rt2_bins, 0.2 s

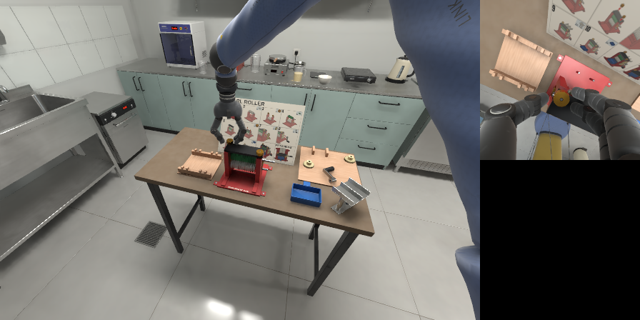R 845 74 193, 1 0 -100, 15 -99 0, 39, tips 0 -32 176, 15 30 178, -15 31 178. Base. Head 2 39. Camera 143 1 649, 77 3 -63, 4 -100 0

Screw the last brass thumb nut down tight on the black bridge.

0 127 128 128 128 128 201 189 128 128 128 128 128 128 128 128 128 128 128 128 128 128
